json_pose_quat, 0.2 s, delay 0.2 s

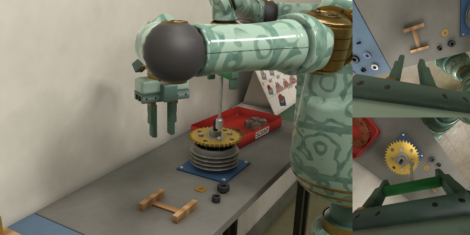R 358 34 1113, 1 0 -100, -85 52 -1, 104. L 359 305 1053, 0 0 -100, -50 -86 0, 32. Base. Camera -196 1081 1402, 53 -79 -32, -83 -56 0
{"right": {"position": [0.358, 0.034, 1.113], "rotation": [0.004, -0.489, 0.872, -0.005], "gripper": 0.104}, "left": {"position": [0.359, 0.305, 1.053], "rotation": [0.001, -0.966, 0.260, -0.001], "gripper": 0.032}, "base": [0.000, 0.000, 0.000]}

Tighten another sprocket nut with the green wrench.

{"right": {"position": [0.358, 0.034, 1.098], "rotation": [0.003, -0.495, 0.869, -0.004], "gripper": 0.093}}
